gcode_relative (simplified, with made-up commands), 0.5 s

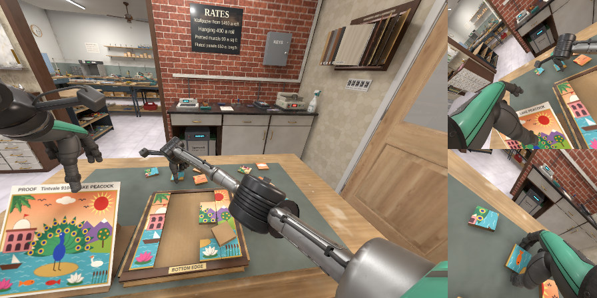R 729 -53 27, -1 0 -100, 97 -23 -1, 60, tips 15 10 124, 24 84 126, 6 85 125, -10 40 66, -21 39 59. L 514 148 249, -1 0 -100, -100 0 1, 94, tips 15 8 124, 23 -102 125, 7 -101 125, -10 -40 66, -21 -39 59. Base. Camera 148 -34 465, 82 -34 -47, -36 -93 5

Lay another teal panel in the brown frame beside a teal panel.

T1 G91 G1 X-11.6 Y1.4 Z24.4 A0.0 B0.0 C3.5 S37.6
T1 M100 (thumb) 1.0 4.3 -0.8
T1 M100 (index) 0.1 -1.2 -0.9
T1 M100 (middle) 0.1 -1.0 -0.7
T1 M100 (ring) 0.3 0.0 -3.4
T1 M100 (little) -0.3 0.0 -3.0
T2 G91 G1 X0.0 Y0.0 Z0.0 A0.0 B0.0 C0.0 S94.3
